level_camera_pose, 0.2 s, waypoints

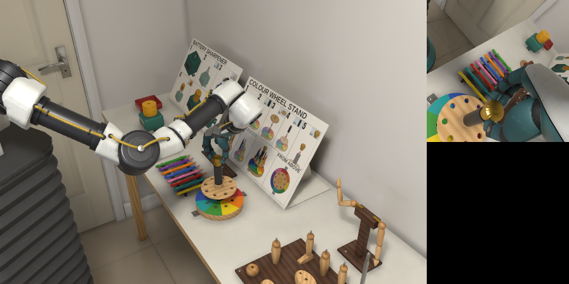R -25 759 1066, 0 100 1, -73 -1 69, 29, tips 15 25 124, 23 69 125, 6 69 125, -10 40 65, -22 39 59. Base. Camera 1746, -3 55 83, 100 5 0
R494690516500600501427499569029t500500500i500500500m500500500r500500500l500500500 B500500500

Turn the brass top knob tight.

R494690516500600500499500600010t502518496i500493498m500492498r500500494l501501495 B500501500
